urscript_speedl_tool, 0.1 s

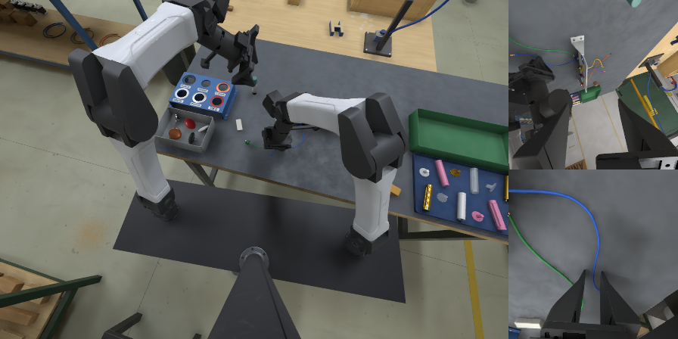R 113 667 356, -17 99 -2, 13 0 -99, 23. L -4 442 499, 80 60 7, 12 -27 96, 75. Camera 680, 0 93 36, 100 0 0

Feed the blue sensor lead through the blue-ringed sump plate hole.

speedl(in_tool([0.000, 0.000, 0.000, 0.00, 0.00, 0.00]), a=5) # right
rq_move(201) # right
speedl(in_tool([0.000, 0.000, 0.000, 0.00, 0.00, 0.00]), a=5) # left
rq_move(0) # left
